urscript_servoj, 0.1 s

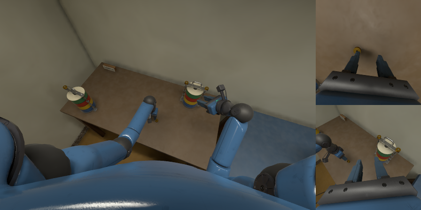R joints 17 -6 134 34 -92 137, 480 -210 1108, 64 39 -66, 59 -80 9, 36. L joints -18 15 68 0 -83 9, 496 83 811, 0 0 -100, 15 99 0, 50. Torso joints 788. Base. Camera 95 2 1697, 50 4 -87, 7 -100 0
servoj([0.3024, -0.1037, 2.3464, 0.6017, -1.5978, 2.3928]) # right
rq_move(157) # right
servoj([-0.3060, 0.2537, 1.1920, 0.0005, -1.4484, 0.1603]) # left
rq_move(119) # left
set_torso([0.788])
set_base([0.000, 0.000, 0.0000])

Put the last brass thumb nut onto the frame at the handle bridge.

servoj([0.2854, -0.1026, 2.3479, 0.5877, -1.5939, 2.4032]) # right
servoj([-0.2973, 0.2540, 1.1887, 0.0051, -1.4450, 0.1510]) # left
set_base([-0.008, -0.018, -0.0304])
